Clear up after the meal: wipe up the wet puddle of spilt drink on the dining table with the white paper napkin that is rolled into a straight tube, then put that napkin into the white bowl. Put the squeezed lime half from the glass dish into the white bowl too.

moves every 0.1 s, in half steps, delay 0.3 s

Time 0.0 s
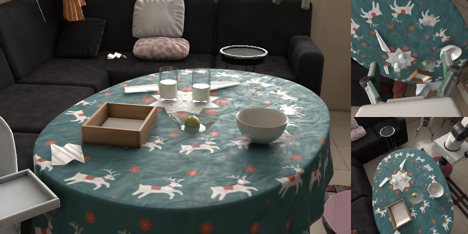C522 R595550630474595486544499410126e723460587

hold
R500504500
R500518500e500518500
R500536500e500536500
R500554500e500552500
R500566500e497556502
R500566500e497556502
R500560500e498556501
R500556500e500556500
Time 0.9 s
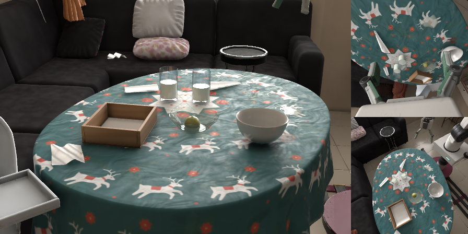C522 R595557630474595486544499410126e723467587

R500552500e502556499
R500546500e503556498
R500528500e503542498
hold
hold
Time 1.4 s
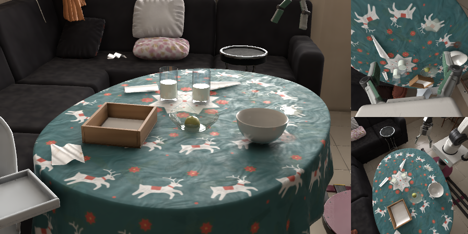C522 R595568630474595486544499410126e723476588

hold
R487504501503492501500
R474508504505484501493
R455510506509472504500
R443514506513464506491
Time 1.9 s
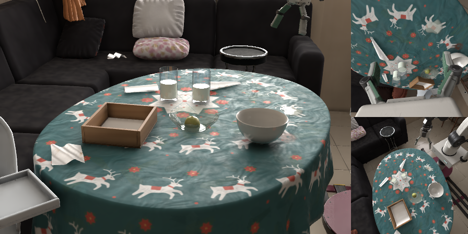C522 R595571630474595486544499410126e723482587

R434514507516458507500
R430516507516456507496
R428514508516456507500
R428516508516456507495
R428514508516456507500
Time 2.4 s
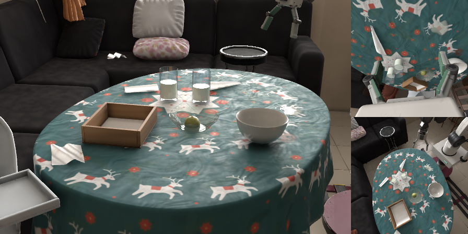C522 R584574631474596488563508422113e712479593

R428516508516456507496
R429516510516456507500
R428514508516456507496
R428514508516454507500
R428514508517454506497
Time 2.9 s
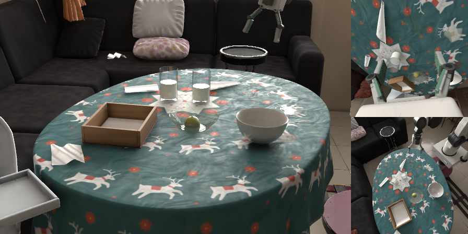C522 R569577633473596490583518447102e698477599

R429516510517456506500
R428516508517456506496
R428516508516456507500
R428514508516454507496
R430514507516456507500
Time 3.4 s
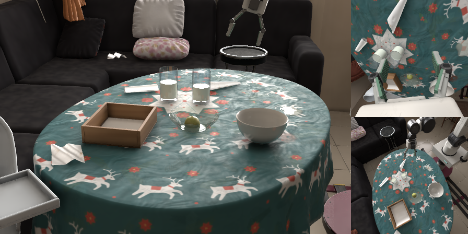C522 R556580635472596492594526476095e687477603

R430514507517456506497
R428516508516456504500
R428516508516456504496
R428516508516456504500
R428514508517456506497
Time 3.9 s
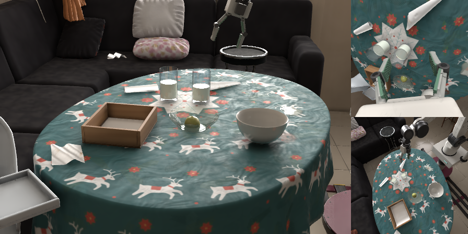C522 R541583636470595494595530510083e673479607

R428514508517454506500
R429516510517454506497
R428516508518456503500
R428516508518456503497
R428514508518456503500
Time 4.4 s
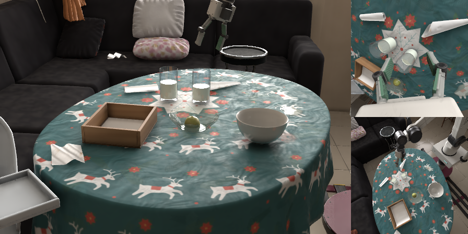C522 R525586638469595496584529546074e657484611

R428514508517456506497
R428514508519456505500
R428516508518456503497
R430516507518456503500
R428516508518456503500
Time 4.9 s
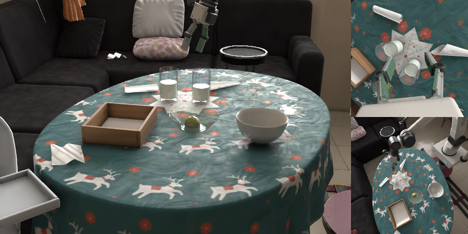C522 R511589640468595498566524571067e647488612

R428514508518456503500
R428514508518456503495
R428514508519456505500
R428516508519456505497
R428516508519456505500
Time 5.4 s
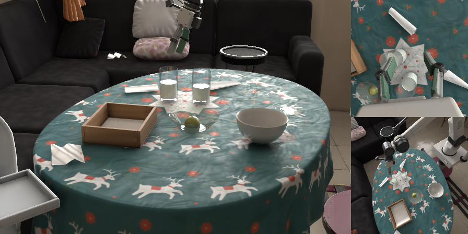C522 R495593641466594500536513592062e632497615

R430516507518456503500
R432520508518458503500
R435526508518458503496
R441542507518462503500
R452556505516464504500
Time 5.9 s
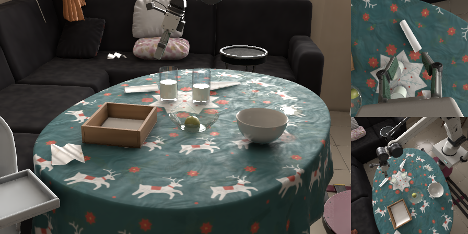C522 R480596643464593501505501600056e621506617

R466560502513472502500
R480556502510480501500
R491538501
hold
R500506500500498500500
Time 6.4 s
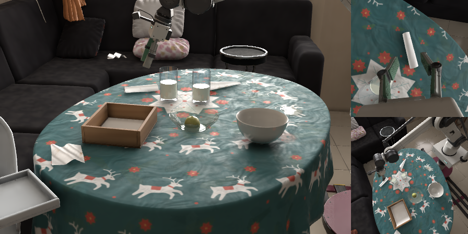C522 R470605644462593502479489597052e613514618

hold
hold
hold
R497522502500500500497
R493544504
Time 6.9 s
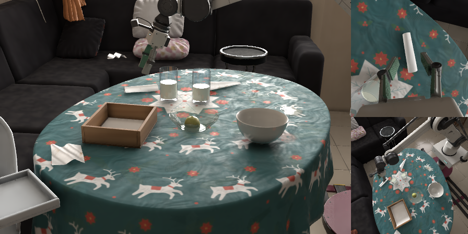C522 R469609644462592502476488596052e612515618

R490564506500502500495
R489568504500502500495
R492564502
R494554501
R496536500
